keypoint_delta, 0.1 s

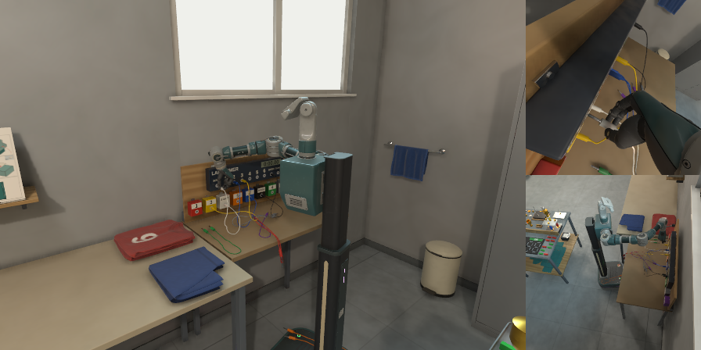R -238 548 1738, -32 95 0, 79 26 56, 9, tips 15 33 125, 23 57 125, 6 58 125, -10 43 56, -22 42 51. Base. Camera 1556, 0 26 96, 100 0 0

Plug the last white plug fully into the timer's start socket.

R499495500508503505493498495t504520493i498487494m499492496r500500500l500500500 B500500500
